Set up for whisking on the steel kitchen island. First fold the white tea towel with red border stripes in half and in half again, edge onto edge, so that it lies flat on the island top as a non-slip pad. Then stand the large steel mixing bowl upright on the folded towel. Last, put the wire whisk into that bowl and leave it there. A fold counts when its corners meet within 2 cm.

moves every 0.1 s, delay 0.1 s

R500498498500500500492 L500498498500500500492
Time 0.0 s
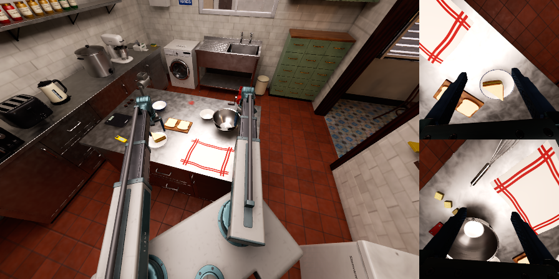C552 R555677424501600500413500450080e550614400 L413677402500600500413500450080e419614377

R498498496500498499500 L503498500500505499500
R497498492500496498500 L509498502500514498500
R495498487499493497500 L514498504500523497500
R494498482498490497500 L519498505500530496500
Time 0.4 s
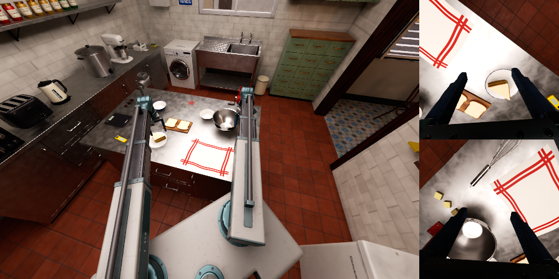C552 R554677421504600499418502444072e548614397 L417677403503600499404503473072e420614378

R493498481498489496500 L521498506500534495500
R493497481499490496500 L522498507501535495500
R493497480498490496500 L522497507501535495500
R493497480498489496500 L522497506502535494500
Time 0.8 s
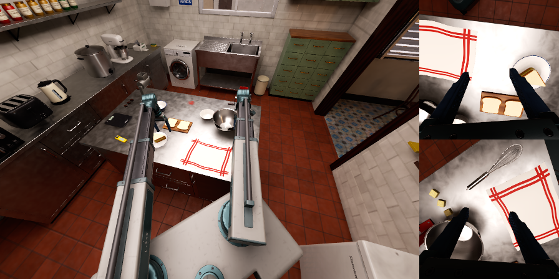C552 R551677414509600497426505433072e542614391 L426677406509600497402509519072e425614383

R493497481497489496500 L522497506503535494500
R492497481497489496500 L522497506503535494500
R493497481497489496500 L522497507503535494500
R493497480497490496500 L522497507504534494500
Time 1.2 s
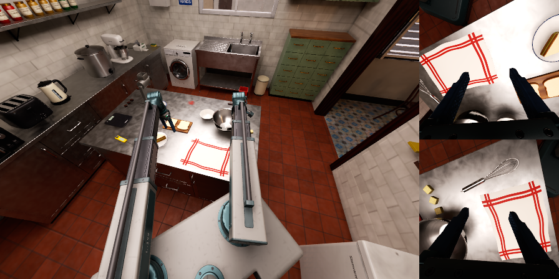C552 R548676406516599495439506421072e536614384 L436676410515599495426515566072e430614388

R493497481497490497500 L522496506505534494500
R493496481497490497500 L521496506506535493500
R493496480497489496500 L521496506506535493500
R492496480496489496500 L522496507507534493500
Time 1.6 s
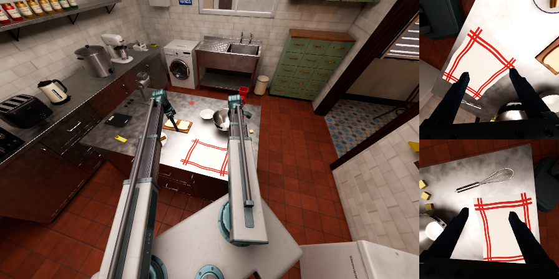C552 R545675398522597493453505412072e530614377 L445675413522597493470514594072e435614393

R493496481496490497500 L522496507507533493500
R493496481496490497500 L522495506508533492500
R494496483496491497500 L519496505507530493500
R495496486497493498500 L514496504506523495500
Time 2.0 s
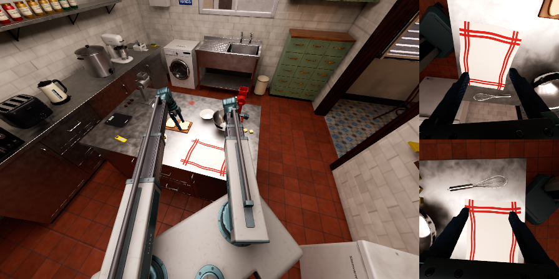C552 R543674391528596491466501406072e525614371 L454674417528596491518504598072e439614397

R497497491498496499500 L509497502504514497500
hold
hold
hold
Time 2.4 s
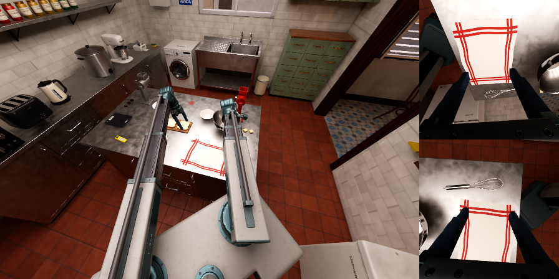C552 R542674389529595490470500405072e524614370 L457674418529595491530500595072e441614398

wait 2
R500500499 L499499499
R499503499e499505500 L499503499e499505501
R499508498e499510499 L500508498e500510501
R500513498e499515499 L500513498e500515501
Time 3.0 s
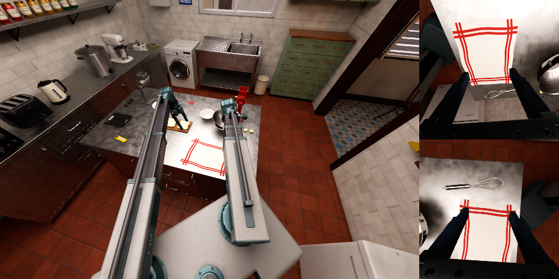C552 R542674389529595490470500405072e524614370 L457674418529595491530500595072e441614398

R500518498e500519499 L500518499e500519501
R500522499e500522499 L500522499e500522501
R499526499e502523499 L500526498e502523500
R500526499e502522499 L499526498e502522500
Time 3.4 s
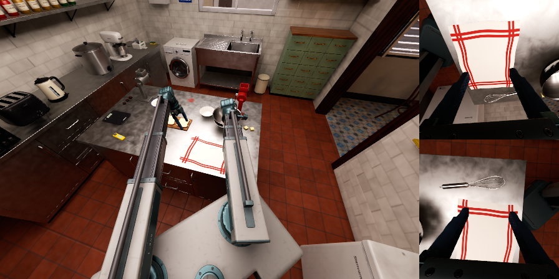C552 R542674389528595491470500405072e525614370 L457674418528595491530500595072e441614398

R500526498e501522499 L499526498e501522500
R499526498e500522499 L500526499e501522501
R499526499500500498500e500522499 L500526499e500522501
R500525499e500522500 L500525499e500522501
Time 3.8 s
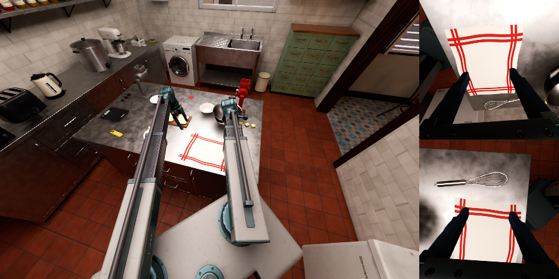C552 R542674389528596491469500405072e525614370 L457674418528596491530500595072e441614398

R500525498e500522500 L499525498e499522501
R499525498e500522500 L499525498e499522501
R499527499e501522500 L500526499e501522501
R500527499e501522500 L500526499e501522501
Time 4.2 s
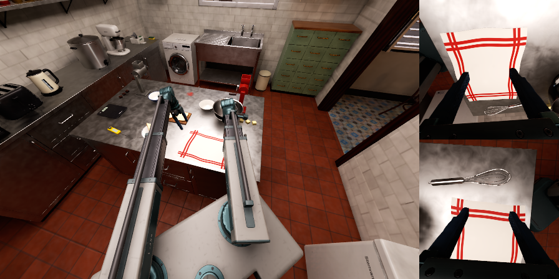C552 R542674389528596491470500405072e525614370 L457674418528596491530500595072e441614398

R500526499e501522500 L500526499e500522501
R500525498e500522500 L499525498e499522501
R499526498e500522500 L499526498e500522501
R499526499e501522500 L500526499e500522501
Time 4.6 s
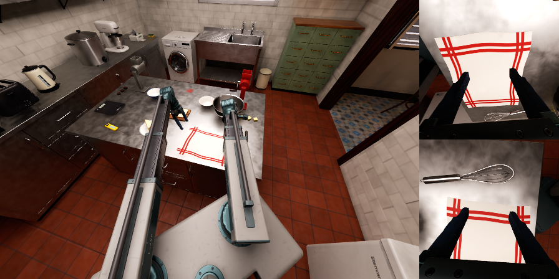C552 R542674389528596491469500405072e525614370 L457674417528596491530500595072e441614398

R500526499e500522500 L500525499e500522501
R500526499e501522500 L500526499e500522501
R500526498e501522500 L500526498e500522500
R500526498e500522500 L500525498e500522501
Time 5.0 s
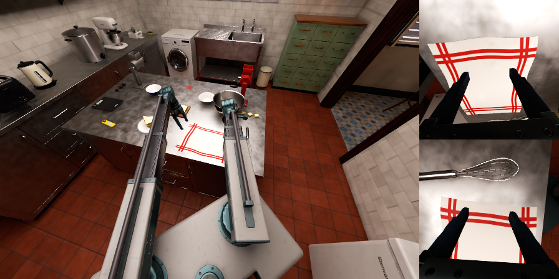C552 R542674389528596491470500405072e525614370 L457674418528596491530500595072e441614398

R500524499e499522500 L499523499e499522501
R499520499e497522502 L499519499e496522503
R499514499e497516501 L500513499e497516502
R500506499e499508500 L500506499e499508501
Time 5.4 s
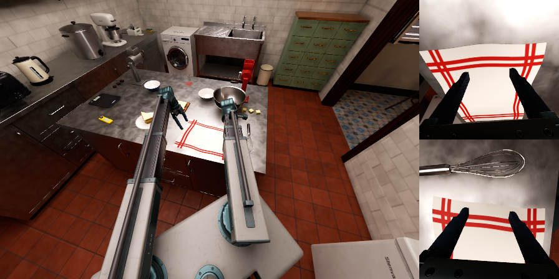C552 R542674389529595491470500405072e524614370 L457674418529595491530500595072e441614398

hold
hold
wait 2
R500500499 L500499498
R500506498e500507500 L500505498e499507501
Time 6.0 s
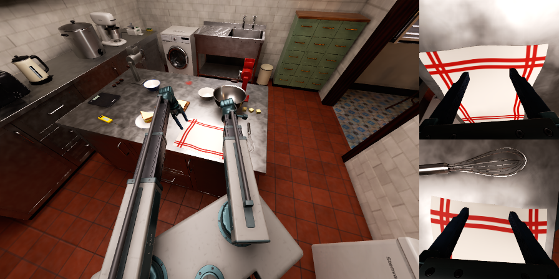C552 R542674389529595491470500405072e524614370 L457674418529595491530500595072e441614398

R499514498e500516500 L499514499e499516501
R499521499e500521500 L499520499e500521501
R500522499e500523500 L500521499e500523501
R500518499e500520500 L500517499e500520501
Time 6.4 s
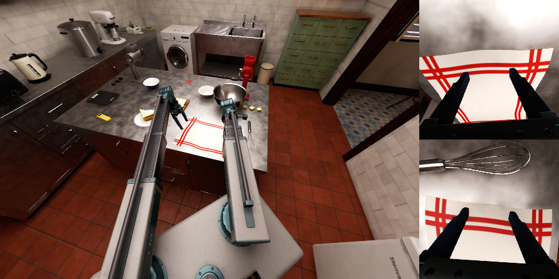C552 R542674389529595491470500405072e524615370 L457674418529595491530500595072e441615398

R500510499e500512500 L500510499e500512501
hold
hold
hold
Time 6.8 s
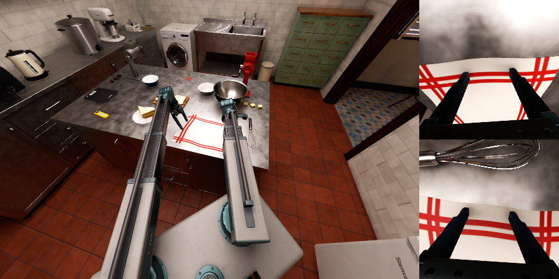C552 R542674389529595491470500405072e524614370 L457674418529595491530500595072e441614398

hold
R497499499500500501500 L497499496500500501500
R495499499 L495500494501500502500
R496499499501499501500 L496501495502500504500
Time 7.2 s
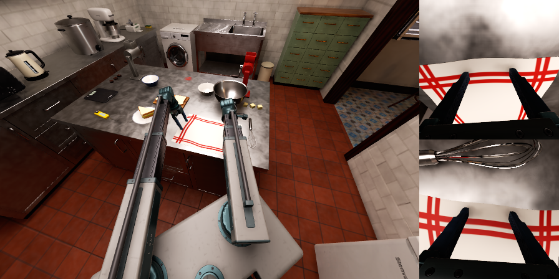C552 R541674389529595490470500405072e524614370 L456674417528596491530500595072e441614397

L499502497502500506500
R500498498500500500500 L500502499502500506500
L500501499502500505500
L500500499501500504500
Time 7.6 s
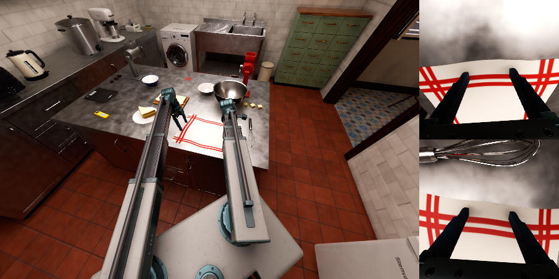C552 R541674389528595491470500405072e523614370 L455675416520598494530500595072e444614395

hold
L500500500501500501500
hold
hold
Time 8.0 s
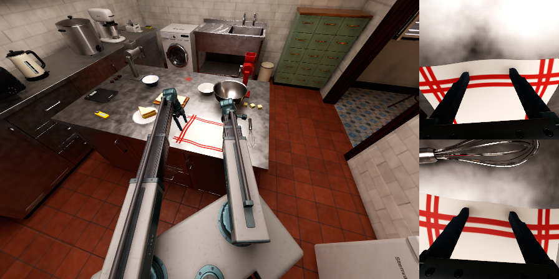C552 R541674390528595491470500405072e523614371 L455675417517598494530500595072e446614395

L500500500500500500490
L500500500500500500490
L500500500500500500490
R499500501
L500500500500500500490
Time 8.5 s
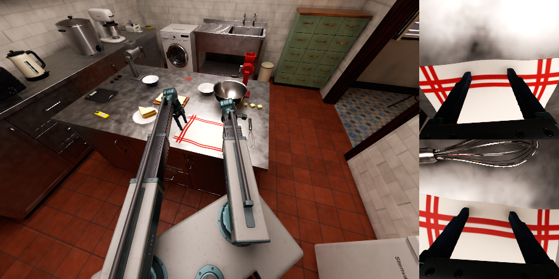C552 R540674390528596491470500405072e523614371 L455675417517598495530500595063e446614396

L500500500500500500490
L500500500500500500490
hold
L500500500500500500490
L499500501500500499490
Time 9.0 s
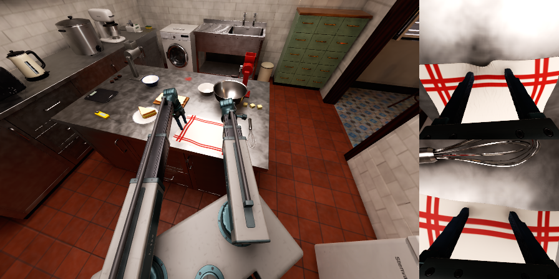C552 R540674390528596491470500405072e523614371 L455675417517598495531500595051e446614395

R500502501501500503500 L499499501499500496490
R500503501502500506500 L499497501498500493490
R500503500502500506500 L500497501498500495490
R499501499501500504500 L500497500499500498490
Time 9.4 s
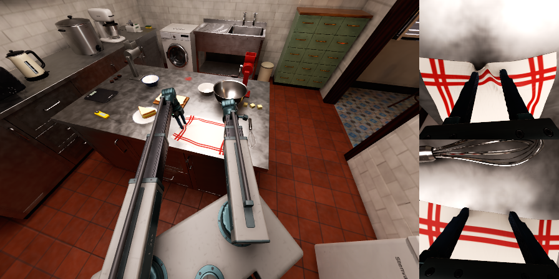C552 R541675389523597493470500405072e527614369 L455675416523597493531500595032e443614396

R499500499501500503500 L501498499500500499490
L500499500500500500490
L500499500500500500490
R499500499500500501500 L500499500500500500491
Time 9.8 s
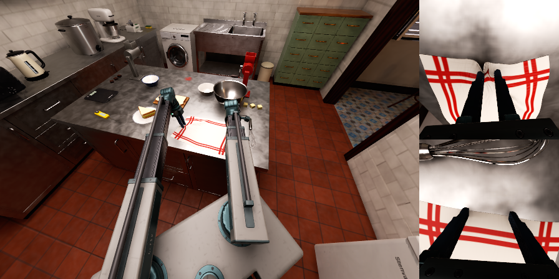C552 R541675390520598494470500405072e528614369 L455675417523597492531500595013e443614397

L500499500500500500494
hold
L499500500
hold
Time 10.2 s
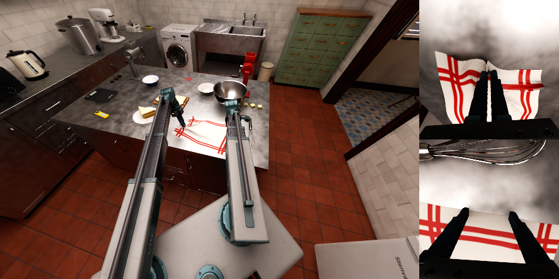C552 R541675390519598494470500405072e528614369 L455675417524597492531500595005e443614397

R499500499500500500490
R499500499500500500490
R499500499500500501490
hold
L500500500
R500500500500500500490
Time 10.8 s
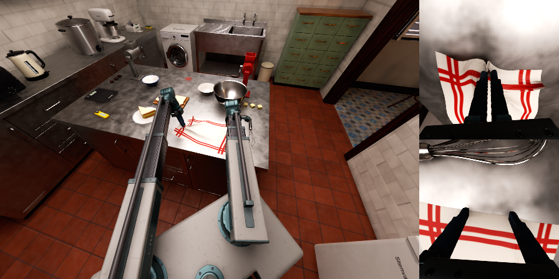C552 R541675390519598494470500405063e528614369 L455675417524597492531500595005e443614397

R500500500500500500490
R500500500500500500490
R500500500500500500490
R500500500500500500490
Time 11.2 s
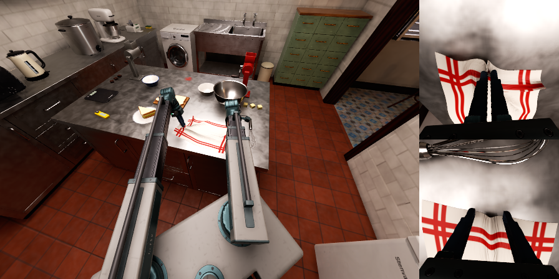C552 R541675390519598495470500405045e528614369 L455675417523597492531500595005e443614397

R500499500500500499490 L500500501501500500500
R500498501502500496490 L500500501504500499500
R501497501505500494490 L500500500506500499500
R501496501508500494490 L500499500509500498500
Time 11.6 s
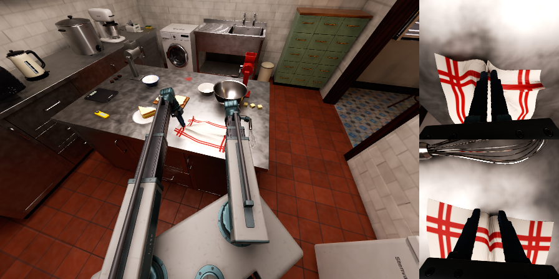C552 R540675389522597496470503405027e526614366 L455675417524597496531496595005e442614394

R501496501511501495473 L500497501511500497500
R500494503514501495500 L501494504513500496500
R501491505516501494500 L502491508515501495500
R500488507517502494500 L503488515517502494500
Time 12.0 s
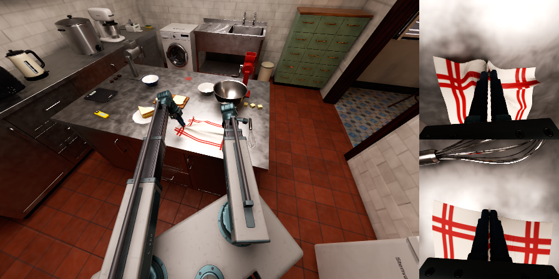C552 R541674390529595512470521407002e522614356 L456674418529595512530479593004e439614384

R500485511518503494500 L503485521518503494500
R501482515519504493500 L504482528518504493500
R500480518518505493500 L506480533518505493500
R500478521518506493500 L507478537518506493500
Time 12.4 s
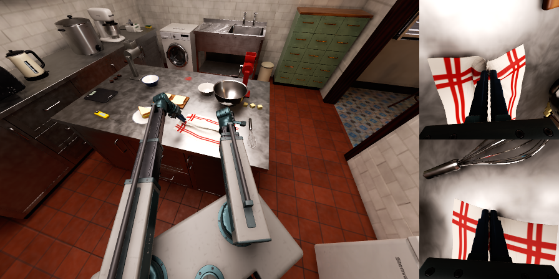C552 R541668396539585534469547418002e518614350 L457668428539586534532453582004e436614383

R500476523517507493500 L508475540518506493500
R500474525517507492500 L508473544517506492500
R499472527517507492500 L509472546516507492500
R499471528516507492500 L510471548516508492500
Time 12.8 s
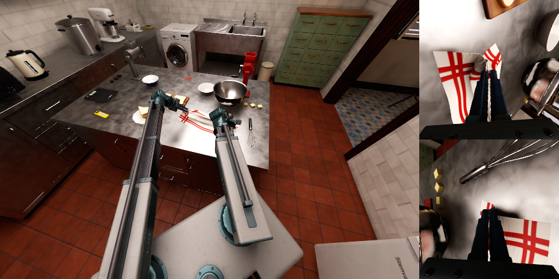C552 R541656408554567551468572438002e511614352 L461657449553568551532429562004e432614393

R499471528515507491500 L511470549515507491500
R499471528514508491500 L510470549514507491500
R499473527512507492500 L510472545513507492500
R499478521510506494500 L508476535510506494500
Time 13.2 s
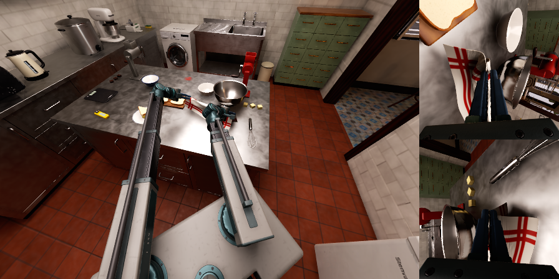C552 R540646419565551556471585455002e504614362 L465647468565552556529415545004e428614411

R499483514507504496500 L506483523507504495500
R500490506 L502489510
R500495500501500499500
L500497498
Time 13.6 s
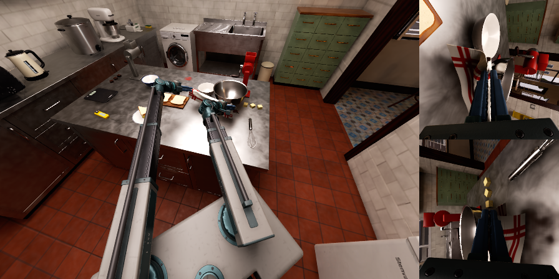C552 R540641425570543556474590464002e502614365 L467642477570543556526411536004e427614417

R500498498
hold
hold
R500498498
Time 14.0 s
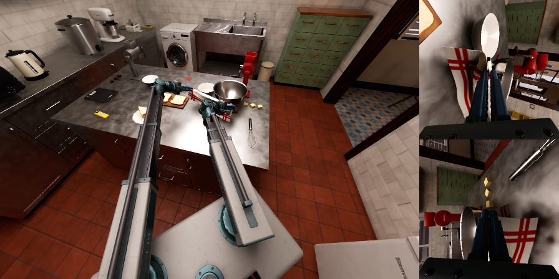C552 R540641425570543557474590464002e502614365 L467642477570543556526411536004e427614417

hold
hold
hold
hold
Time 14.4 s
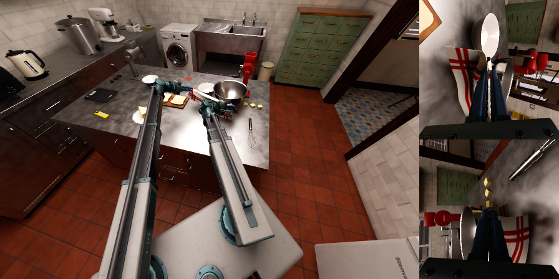C552 R540641425570543556474590464002e502614365 L468642477570543556526411536004e427614417

hold
hold
hold
hold
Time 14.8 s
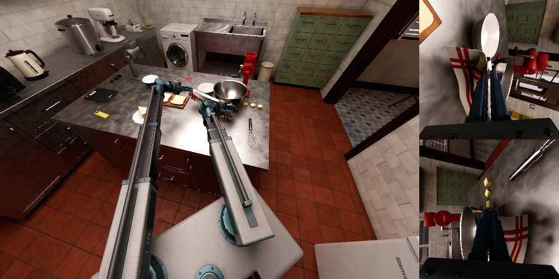C552 R540641425570543556474590464002e502614365 L468642477570543556526411536004e427614417

hold
hold
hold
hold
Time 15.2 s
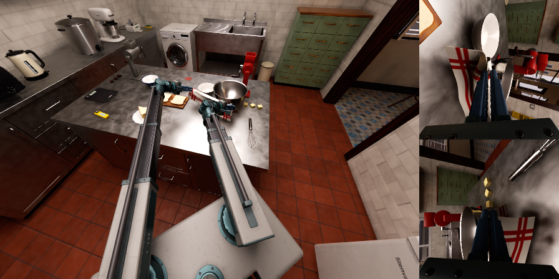C552 R540641425570543556474590464002e502614365 L467642477570543556526411536004e427614417

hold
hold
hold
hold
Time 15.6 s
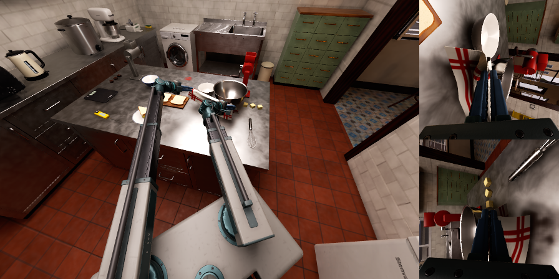C552 R540641425570543556474590464002e502614365 L467642477570543556526411536004e427614417

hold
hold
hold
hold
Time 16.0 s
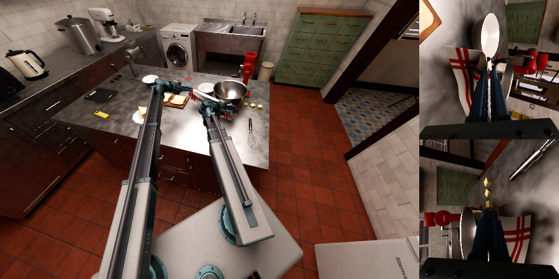C552 R540641425570543556474590464002e502614365 L467642477570543556526411536004e427614417

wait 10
R495503491498501501500 L494503491498500502500
R489510482495501504500 L487510482495499504500
R483518475491500507500 L482517474492499506500
R480524472488500509500 L480523471489500509500
R480527473486500510500 L481526473487500510500
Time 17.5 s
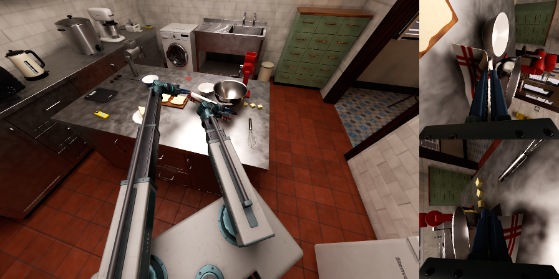C552 R535647417567553552468584456002e499614360 L462648469566553553532416545004e424614411

R482527475486500510500 L483527476486500510500
R484526477486500510500 L484526477485500510500
R485524478486500511500 L485524478486500510500
R485522479486500511500 L486522479486501510500
